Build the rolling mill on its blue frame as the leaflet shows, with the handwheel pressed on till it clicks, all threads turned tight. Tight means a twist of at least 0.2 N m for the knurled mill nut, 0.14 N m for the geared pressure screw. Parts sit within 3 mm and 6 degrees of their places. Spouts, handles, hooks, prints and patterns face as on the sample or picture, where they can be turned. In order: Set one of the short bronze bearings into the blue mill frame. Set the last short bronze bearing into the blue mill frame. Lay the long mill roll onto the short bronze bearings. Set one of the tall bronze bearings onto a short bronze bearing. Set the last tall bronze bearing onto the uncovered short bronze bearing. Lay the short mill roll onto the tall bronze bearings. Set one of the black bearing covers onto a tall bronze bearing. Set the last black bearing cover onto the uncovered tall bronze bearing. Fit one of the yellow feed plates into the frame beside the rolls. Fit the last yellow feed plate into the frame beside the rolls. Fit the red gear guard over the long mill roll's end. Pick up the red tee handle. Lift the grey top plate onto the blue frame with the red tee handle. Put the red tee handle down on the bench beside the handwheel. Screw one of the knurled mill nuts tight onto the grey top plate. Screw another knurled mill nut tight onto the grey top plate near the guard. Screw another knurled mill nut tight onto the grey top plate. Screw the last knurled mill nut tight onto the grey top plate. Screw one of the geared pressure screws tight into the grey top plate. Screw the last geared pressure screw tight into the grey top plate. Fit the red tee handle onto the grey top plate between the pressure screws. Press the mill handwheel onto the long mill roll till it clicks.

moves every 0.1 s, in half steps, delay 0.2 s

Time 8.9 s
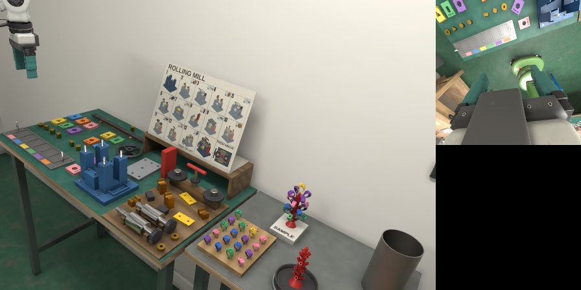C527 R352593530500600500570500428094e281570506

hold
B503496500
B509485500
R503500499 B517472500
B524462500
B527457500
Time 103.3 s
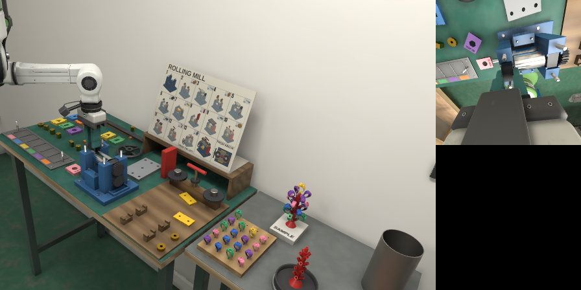C527 R409647515500600500579500439022e327588501

hold
hold
R500504500
R501508498
R505506496
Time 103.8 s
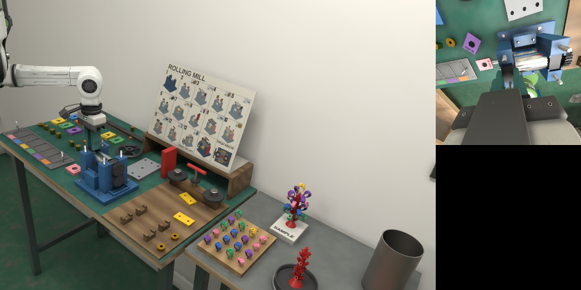C527 R409649515500600500579500439022e327588500

R510500492
R511500490500506500500
R511500490499512497510
R510500487498518496504
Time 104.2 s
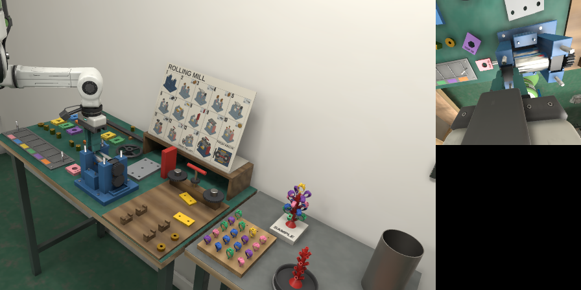C527 R409650515499600501579502439022e328589501

R511500486496520495508
R511500486497522498500
R511500486497524498511
R511500486498522496500
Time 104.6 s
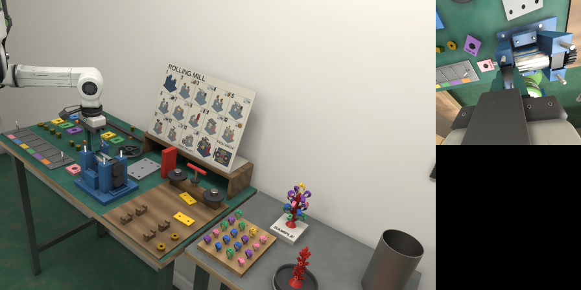C527 R409650515499600501575502433024e328588501

R509500489498520496503
R509500489498520496500
R507500488497520498503
R507500488498518496500e501494503
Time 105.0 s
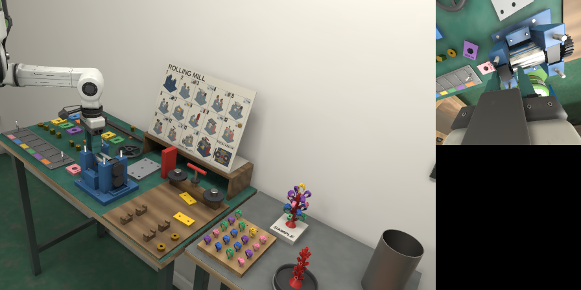C527 R409650513498600501564502423040e328587502

R508500491498516496500e498492503
R508502491498512496500
hold
hold
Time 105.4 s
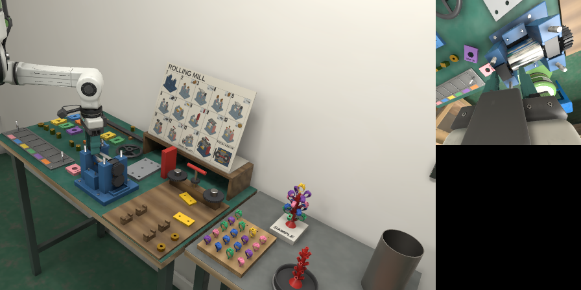C527 R409650513498600502555502417044e328585503

R511508490495504497503
R511516490
R511520490
R511520490
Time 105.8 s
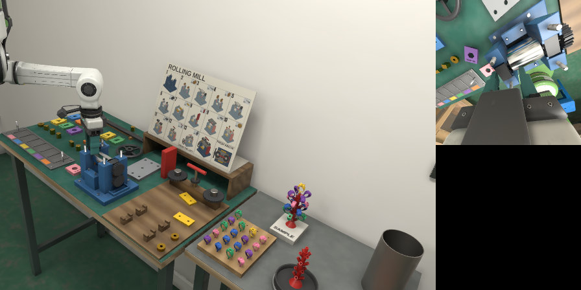C527 R409650513498600501555502416045e328585503

R505522496
R504520498
R500520500500502500500
R499516502
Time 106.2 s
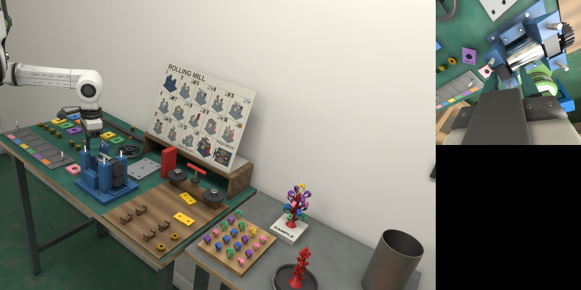C527 R409651512500600500554500416048e327586501

R499498502
R502476501501504503500
R513448494501518503500
R530434485502536501500
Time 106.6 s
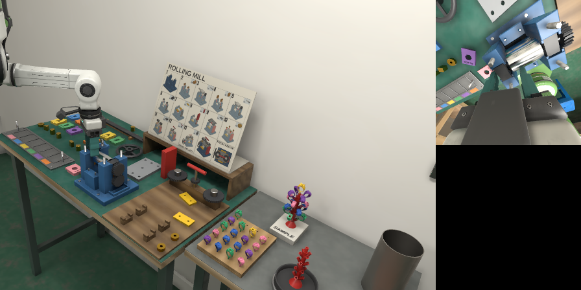C527 R409651513501600499553499415047e327586501

R558452474502556501500
R581474463500570500530e583474553
R591492457500574500500e595482551
R592502455500574500500e602490543
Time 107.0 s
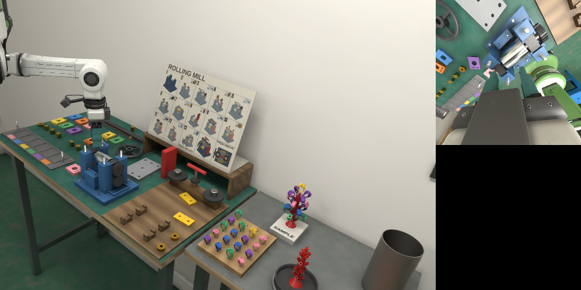C527 R418640509500600500524500403047e338578511

R592510455500574500500e605496535
R591514457500574500500
R590516459500574500500
R591518457498574499500
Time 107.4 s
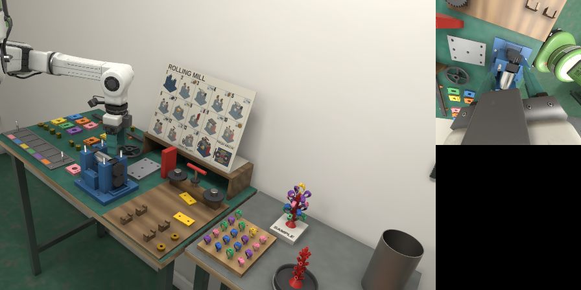C527 R438641499499600500469500405070e361577519

R591522457499574497500
R591524457501574498500
R590526459501574498500e607496493
R589530458500574500500
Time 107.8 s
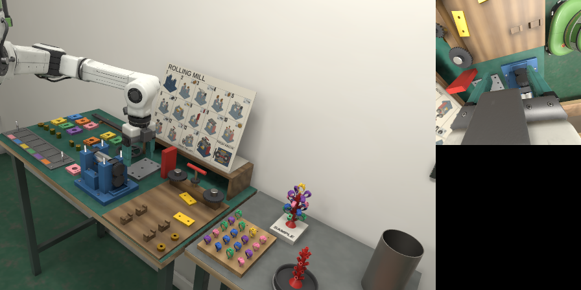C527 R455644491500600500428499430077e378578520

R588532460500574500500
R586534459499576497500
R585540460499576497500
R581546463501574498500
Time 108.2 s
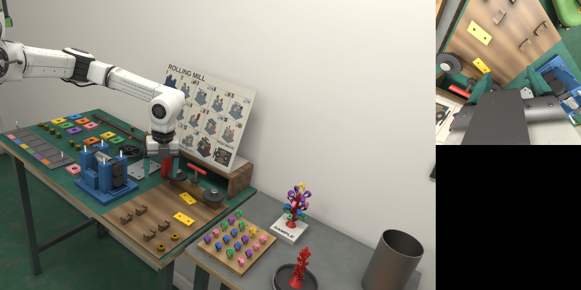C527 R477652481499600500401499486077e406579515

R575554466500572500500e580514457
R564558471500568500500e568516457
R539554482501550498500e540522468
R517546492499528497500e516522482
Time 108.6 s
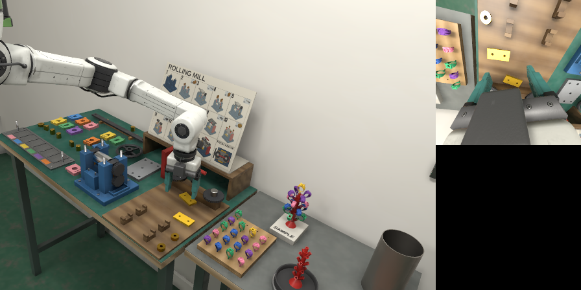C527 R494662474499600500408499540077e423582506

R504526500499512497500
hold
R498500499500500500500
hold
